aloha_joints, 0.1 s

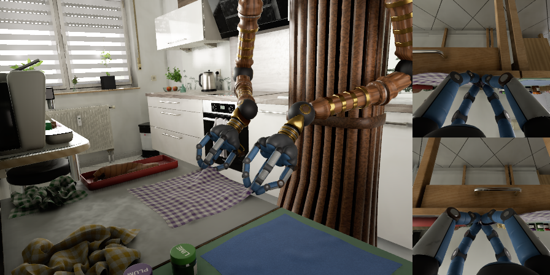R joints -58 -37 10 114 -43 -51 27, 450 -151 779, 77 -1 -64, 46 70 54, 10, tips 0 -16 174, 14 0 172, -1 13 172, -13 0 171. L joints -12 -33 -15 112 -42 -38 0, 451 95 779, 76 0 -65, -46 71 -54, 15, tips 0 15 179, 19 0 179, 0 -19 179, -19 0 179. Torso joints 493. Base. Camera 1007 630 1100, -58 -79 -22, -80 60 -5
[-0.206, -0.577, -0.267, 1.955, -0.734, -0.659, 0.003, 0.08, 0.000, 0.015, 0.179, 0.019, 0.000, 0.179, 0.000, -0.019, 0.179, -0.019, 0.000, 0.179, -1.007, -0.645, 0.173, 1.991, -0.746, -0.884, 0.472, 0.05, 0.000, -0.016, 0.174, 0.014, 0.000, 0.172, -0.001, 0.013, 0.172, -0.013, 0.000, 0.171, 0.493, 0.000, 0.000, 0.000]

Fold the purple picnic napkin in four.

[-0.205, -0.583, -0.268, 1.957, -0.739, -0.655, 0.006, 0.03, 0.000, 0.010, 0.179, 0.014, 0.000, 0.179, 0.000, -0.013, 0.179, -0.014, 0.000, 0.179, -1.005, -0.648, 0.169, 1.992, -0.750, -0.884, 0.475, 0.00, 0.000, -0.013, 0.173, 0.010, 0.000, 0.171, 0.000, 0.009, 0.171, -0.010, 0.000, 0.170, 0.493, 0.000, 0.000, 0.000]
